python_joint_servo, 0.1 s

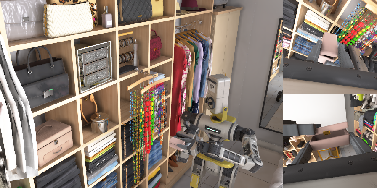R joints 38 -11 -31 130 151 88 15, 489 -67 1277, 100 2 -4, 2 -100 -1, 89. L joints 86 27 -59 76 -45 59 -31, 508 -36 1312, -4 -98 -18, -95 -1 31, 41. Torso joints 476. Camera 1757 600 2200, -74 -55 -38, -60 80 0
right.servo_j([0.665, -0.196, -0.539, 2.276, 2.634, 1.531, 0.267])
right.gripper.move(0.089)
left.servo_j([1.501, 0.463, -1.027, 1.333, -0.785, 1.029, -0.535])
left.gripper.move(0.041)
torso.move(0.476)

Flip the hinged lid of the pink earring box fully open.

right.servo_j([0.663, -0.195, -0.539, 2.281, 2.639, 1.525, 0.268])
right.gripper.move(0.060)
left.servo_j([1.516, 0.443, -1.040, 1.274, -0.737, 1.065, -0.428])
left.gripper.move(0.020)
